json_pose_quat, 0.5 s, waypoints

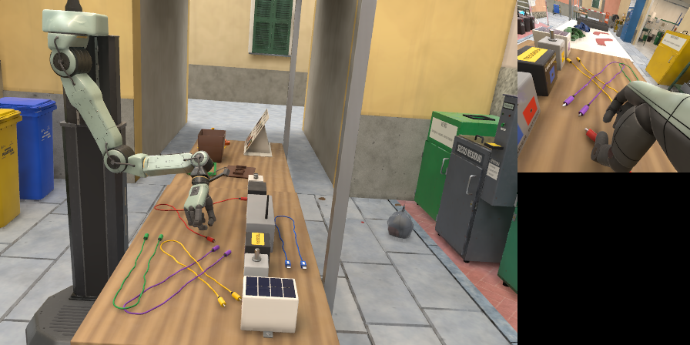R 337 565 47, 16 33 -93, 92 -38 2, 9, tips 23 36 129, 24 77 131, 8 52 89, -14 48 80. Base. Camera 1723 696 697, -96 3 -29, 1 100 7
{"arm": {"position": [0.337, 0.565, 0.047], "rotation": [0.094, -0.816, -0.547, -0.161], "gripper": 0.009, "thumb": [0.023, 0.036, 0.129], "index": [0.024, 0.077, 0.131], "middle": [0.008, 0.052, 0.089], "ring": [-0.014, 0.048, 0.080]}, "base": [0.000, 0.000, 0.000]}

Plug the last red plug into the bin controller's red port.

{"arm": {"position": [0.332, 0.555, 0.044], "rotation": [0.088, -0.869, -0.449, -0.190], "thumb": [0.022, 0.037, 0.128]}}
